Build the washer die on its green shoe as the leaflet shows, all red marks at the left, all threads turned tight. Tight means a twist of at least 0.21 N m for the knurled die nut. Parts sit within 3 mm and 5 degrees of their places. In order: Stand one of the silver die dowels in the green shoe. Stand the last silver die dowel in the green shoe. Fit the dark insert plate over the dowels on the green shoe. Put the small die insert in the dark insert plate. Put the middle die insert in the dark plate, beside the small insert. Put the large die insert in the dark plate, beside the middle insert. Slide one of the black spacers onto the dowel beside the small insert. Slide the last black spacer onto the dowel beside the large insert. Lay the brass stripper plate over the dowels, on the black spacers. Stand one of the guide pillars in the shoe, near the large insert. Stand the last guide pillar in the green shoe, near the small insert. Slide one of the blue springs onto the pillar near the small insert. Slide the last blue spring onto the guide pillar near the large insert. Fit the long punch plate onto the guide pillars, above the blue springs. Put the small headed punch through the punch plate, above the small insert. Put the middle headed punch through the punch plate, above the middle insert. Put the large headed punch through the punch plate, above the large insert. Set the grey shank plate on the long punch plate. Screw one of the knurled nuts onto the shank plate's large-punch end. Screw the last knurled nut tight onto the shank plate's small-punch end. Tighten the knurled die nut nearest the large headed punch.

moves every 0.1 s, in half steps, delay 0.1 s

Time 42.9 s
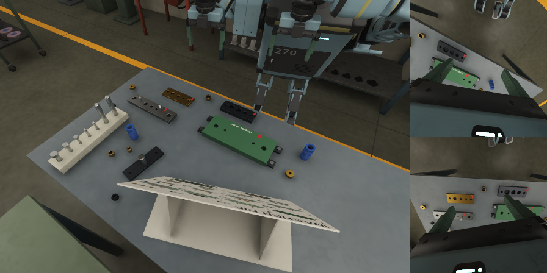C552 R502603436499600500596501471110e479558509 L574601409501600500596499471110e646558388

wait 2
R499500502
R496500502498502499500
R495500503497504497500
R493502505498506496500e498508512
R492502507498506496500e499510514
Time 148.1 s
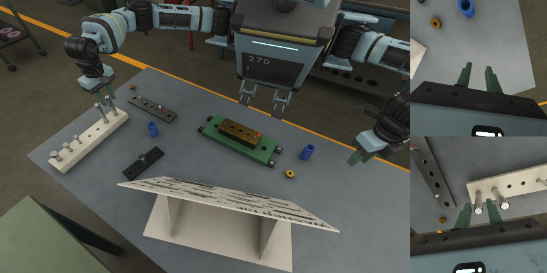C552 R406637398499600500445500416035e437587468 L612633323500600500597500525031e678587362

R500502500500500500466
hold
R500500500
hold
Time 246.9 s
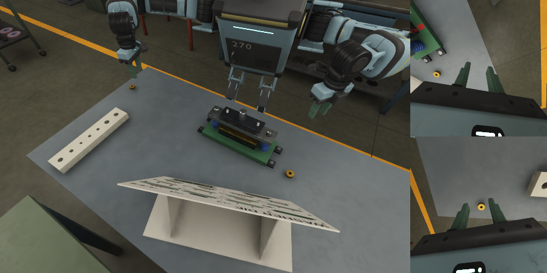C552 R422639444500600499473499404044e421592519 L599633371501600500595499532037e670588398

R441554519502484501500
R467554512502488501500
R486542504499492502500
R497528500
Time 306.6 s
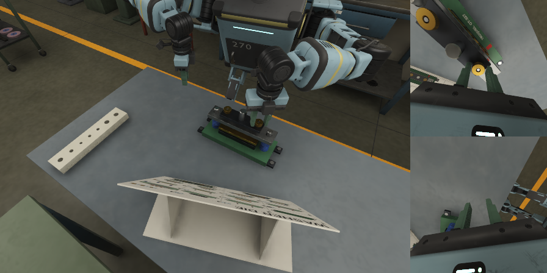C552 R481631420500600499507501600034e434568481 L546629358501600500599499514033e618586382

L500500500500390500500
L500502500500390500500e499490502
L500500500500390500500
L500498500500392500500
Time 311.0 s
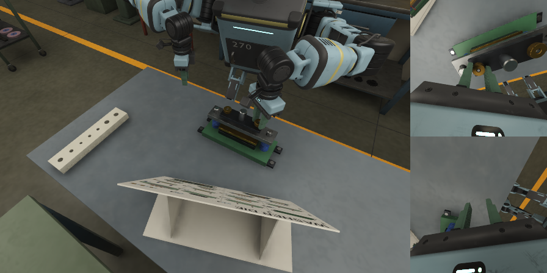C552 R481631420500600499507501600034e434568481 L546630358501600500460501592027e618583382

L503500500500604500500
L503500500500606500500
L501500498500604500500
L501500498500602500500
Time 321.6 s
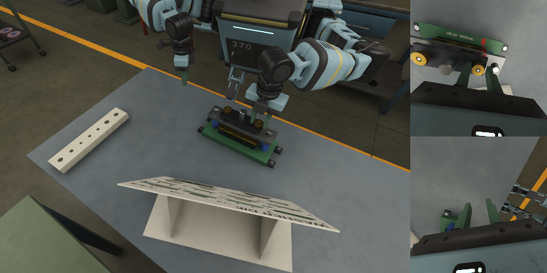C552 R480631420500600499507501600034e434568481 L546630358501600499583499445033e618587382

L500472500500486500500
L499466502500468500500
L499470502500446500500e492476504
L499476502500428500500e496478505
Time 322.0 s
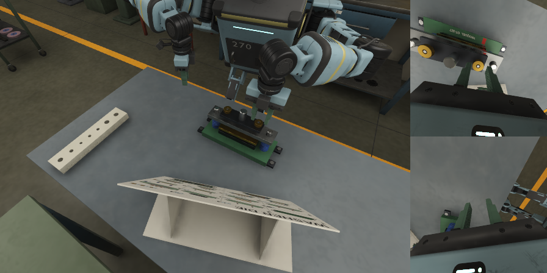C552 R481631420500600499507501600034e434568481 L546624358501600499589499455033e617585382

L496480502500422500500e496482505
L495480503502420501500
L492482504500420500500
L491484505500420500500
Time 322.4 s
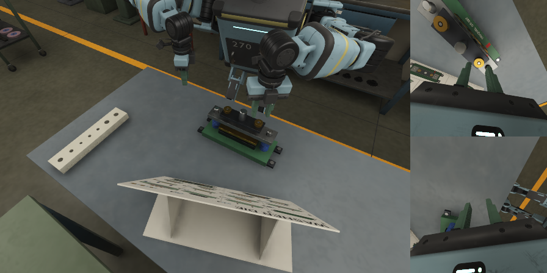C552 R481631420500600499507501600034e434568481 L545619359501600500599499511033e616580383

L488488508500420500500
L487490510500418500500
L484492510500420500500
L484496510500420500500e488484506
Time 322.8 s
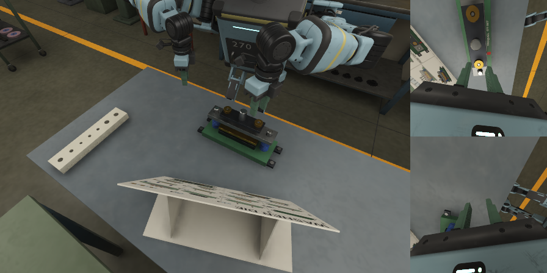C552 R481631420500600499507501600034e434568481 L543616360501600499574499567033e614578384

L484500510500420500500
L482500509500418500500
L483502512500420500500
L483502512500420500503
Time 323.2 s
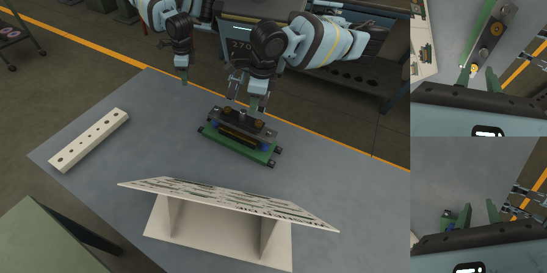C552 R481631420500600499507501600034e434568481 L539616362502600500522500598033e611575385

L483502512500420500500
L482502509500420500500
L484502510500420500500
L483502512500420500500e489488507
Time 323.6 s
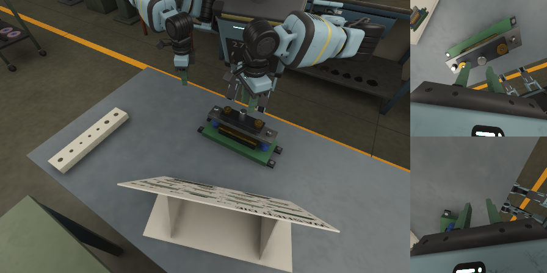C552 R481631420500600499507501600034e434568481 L535616365502600500461501592036e608574386

L483504512500420500500e488482508
L483504512500420500503e489488507
L482500509500420500500
L481502511500418500500
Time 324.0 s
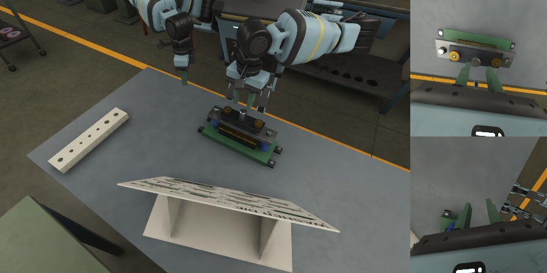C552 R480631420500600499507501600034e434568481 L532617367501600500415501553037e605571387

L483502512500418500500
L484504510500420500500
L484502510500420500500
L483502512500420500500
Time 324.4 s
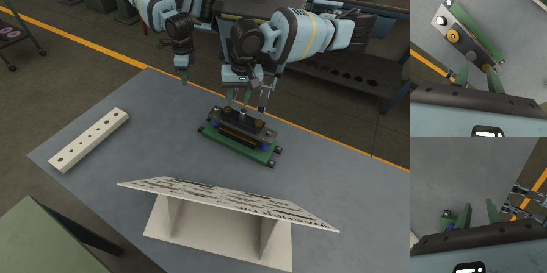C552 R481631420500600499507501600034e434568481 L528617370501600500400501493039e602569389

L483504512500420500500
L484506510500420500500
L485506509500426500500e486482511
L487504507500436500500e487486510
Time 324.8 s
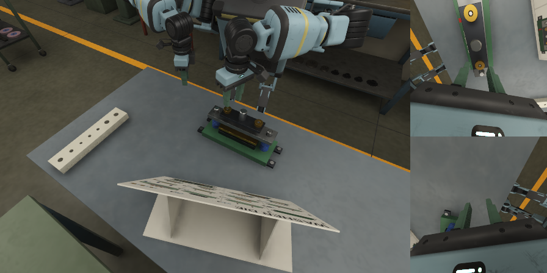C552 R481631420500600499507501600034e434568481 L524618372501600500422500437039e599567390

L489506507500450500500
L493510505500466500500
L496510502500484500500
L499508502
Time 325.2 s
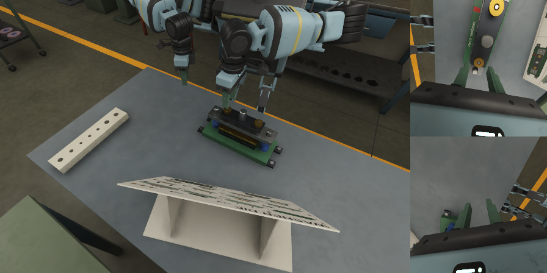C552 R480631420500600499507501600034e434568481 L522620373501600500452500412039e597565392

L499506502500500500500
hold
L500502500
hold
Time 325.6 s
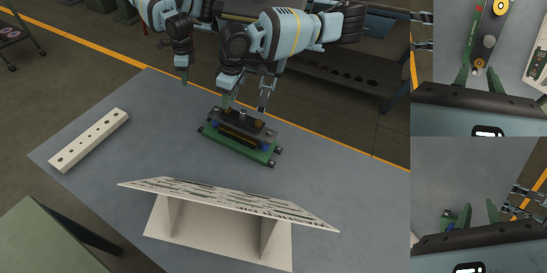C552 R481631420500600499507501600034e434568481 L522621374501600500454500411039e596566392

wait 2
L500508500
L501518498
L503526497
L500530497
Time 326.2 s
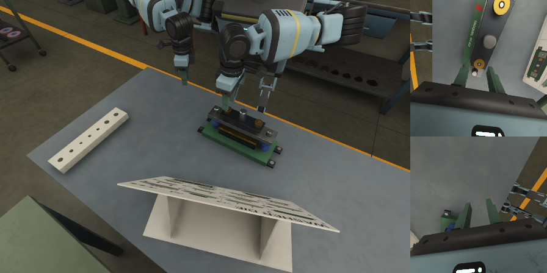C552 R481631420500600499507501600034e434568481 L522623374501600500454500411039e596567391

L500526497
L500520500
L500512500
L500506500
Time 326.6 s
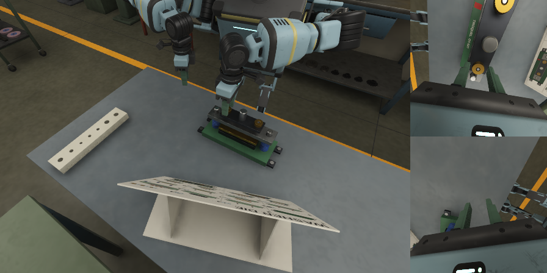C552 R480631420500600499507501600034e434568481 L522629373501600500454500411039e597569390

L500502500
hold
hold
L500500500500500500461
hold
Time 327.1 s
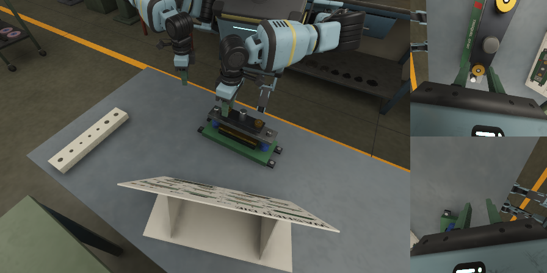C552 R481631420500600499507501600034e434568481 L522630373501600500454500411039e597570390

hold
hold
L500500500500506500500
L500500500500544500500
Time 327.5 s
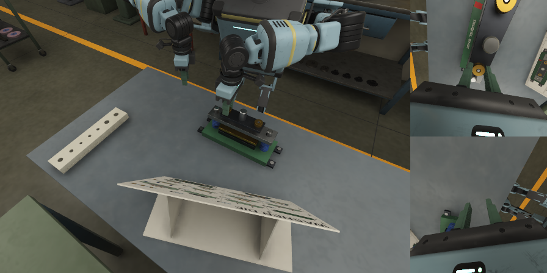C552 R481631420500600499507501600034e434568481 L522630373501600500454500411027e597570390

L500500500500584500500
L500500500500600500500
L501500498500604500500
L501500498500604500500
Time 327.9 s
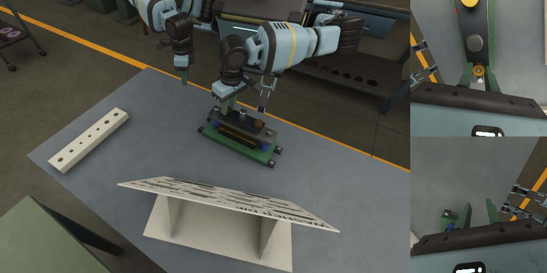C552 R480631420500600499507501600034e434568481 L522630373501600500416501446026e597572389

L501498498500602500500e500508497
L501498498500604500500
L501498498499606502500
L501498498499604502500
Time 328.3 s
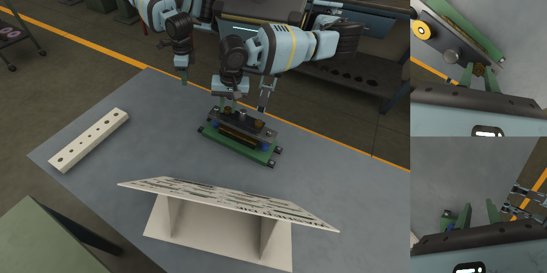C552 R480631420500600499507501600034e434568481 L522630373501600500402501522026e597575388

L501498498500604500500
L501498498500604500500
L503498500500604500500
L504498498499606502500
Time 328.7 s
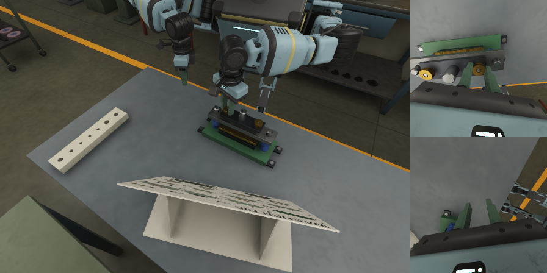C552 R480631420500600499507501600034e434568481 L522630373501600500446501584026e597578387

L504498498500604500500e504506498
L503498497500604500500
L503498497500606500500
L503498497500604500500
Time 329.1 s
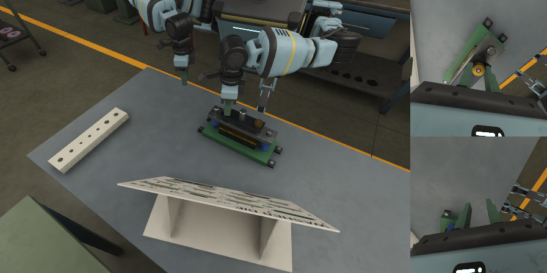C552 R480631420500600499507501600034e434568481 L522630374501600500523500597026e597581386

L503498497500604500500
L503498497499606502500e501502498
L501498498499608502500
L500498500500608500500
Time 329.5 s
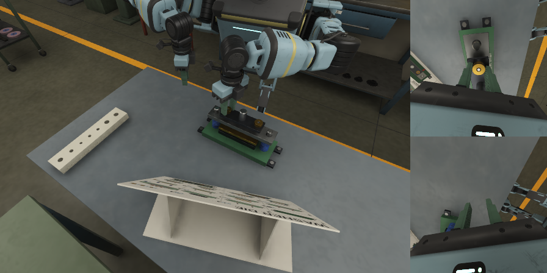C552 R481631420500600499507501600034e434568481 L522630373501600500579499561028e597583386

L500498503500606500500
L500500503499606502500
L503500500500604500500
L503500500500604500500
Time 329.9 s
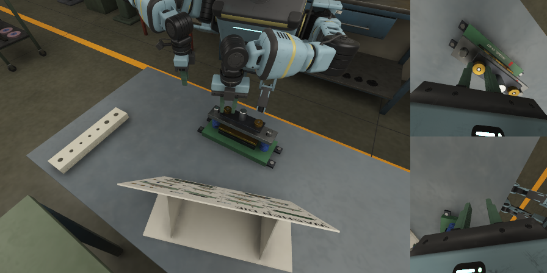C552 R480632420500600499507501600034e434568481 L522630373500600500599500485027e597584385

L503500500500598500500
L504500498500562500500
hold
hold
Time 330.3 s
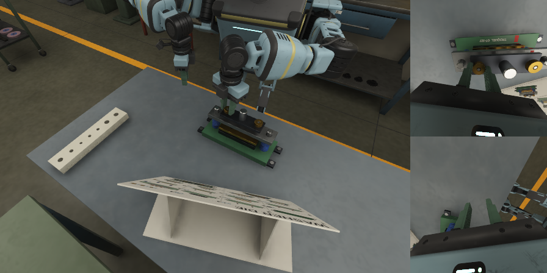C552 R480631420500600499507501600034e434568481 L521629374501600500563500423027e597586385

L503500497498502499500
L503500497498502499510
L503500497498502499506
hold
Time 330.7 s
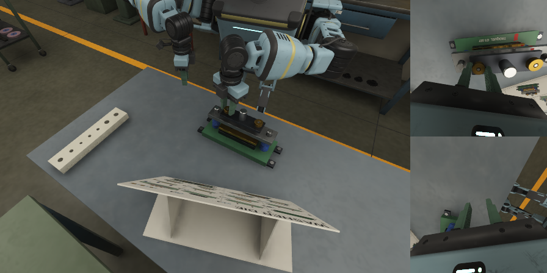C552 R481631420500600499507501600034e434568481 L522629373501600500562500421036e597586385

L500494500
L502484501e505484504
L508464506
L516446513500498500504
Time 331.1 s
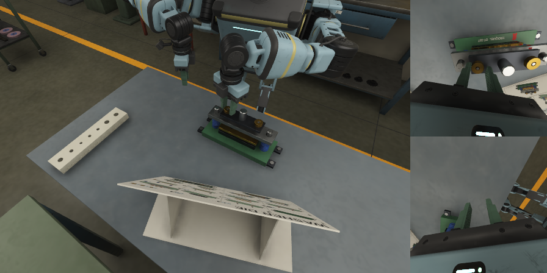C552 R480632420500600499507501600034e434568481 L522628373501600500561499421033e597584385

L532432531500496500500
L548430546500494500519e547454502
L557430554500492500500e557448505
L558432555500492500515e560440512
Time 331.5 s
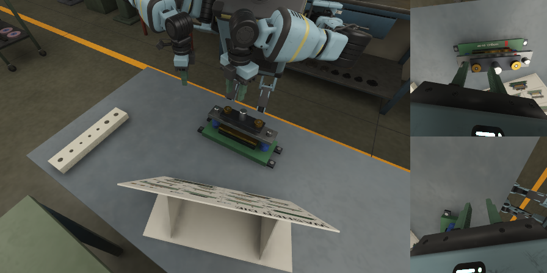C552 R480631420500600499507501600034e434568481 L528614379501600499564499423051e603576386

L552442550e551450513
L546450542501496498500e540464511
L536466535503496500500e532478508
L527480527
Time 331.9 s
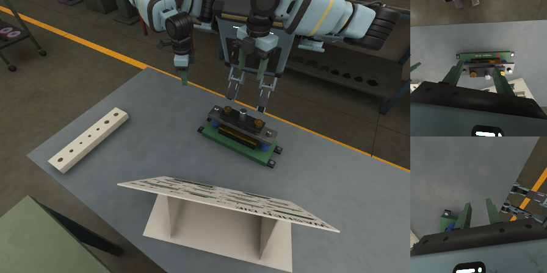C552 R481631420500600499507501600034e434568481 L540601390501600499567499426066e614566388

L514496514500498500500
L505504504
L498506499
L498504499
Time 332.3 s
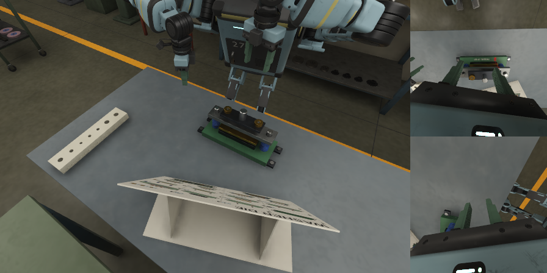C552 R481631420500600499507501600034e434568481 L544599394500600499568499427066e618564389

hold
hold
hold
hold
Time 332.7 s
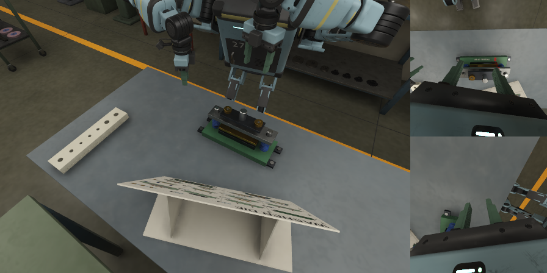C552 R481631420500600499507501600034e434568481 L544600394500600499568499427066e618565389

hold
hold
hold
hold
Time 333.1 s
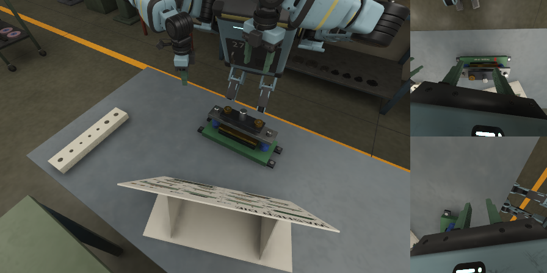C552 R481631420500600499507501600034e434568481 L544600394500600500568499427066e618565389

hold
hold
hold
hold
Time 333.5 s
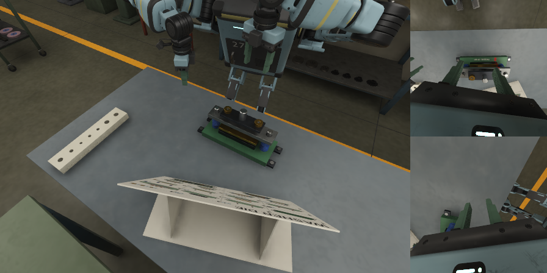C552 R481631420500600499507501600034e434568481 L544600394500600500568499427066e618565389

done
